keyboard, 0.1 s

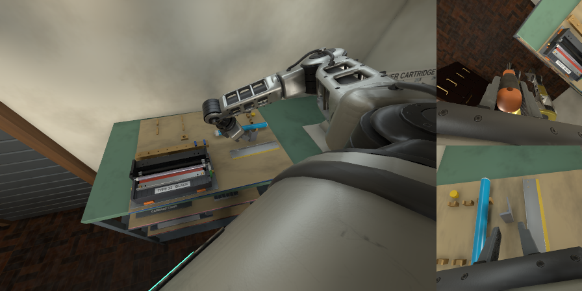R 106 440 410, 59 77 26, 40 0 -92, 31. L -378 131 7, 0 100 0, 79 0 61, 33. Base. Head -38 51. Camera 502, 0 78 63, 100 0 0

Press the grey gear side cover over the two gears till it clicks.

R> d2 f3 w1 L> x33
